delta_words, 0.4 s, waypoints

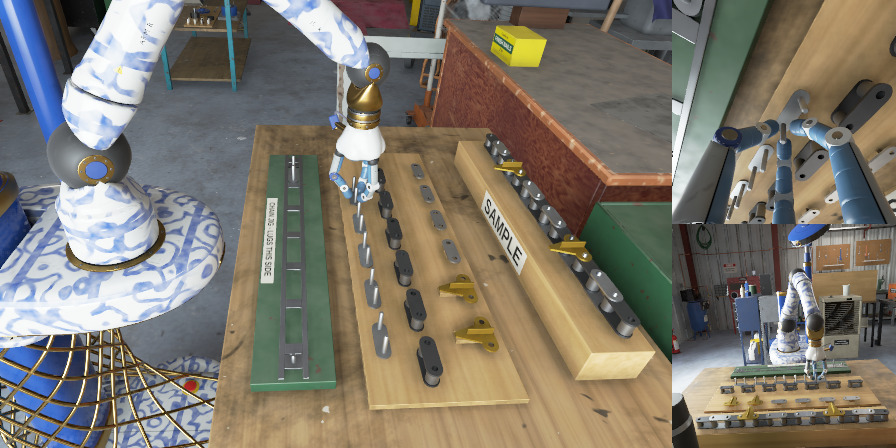R 67 497 764, 0 100 0, 100 0 7, 15, tips 0 -15 146, 14 8 146, -14 8 146. Base. Camera 533, 3 60 80, 100 -5 0

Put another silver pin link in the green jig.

R down 1 near 1 tipaway 0 close 14t500508500i494496500m506496500 B500500500
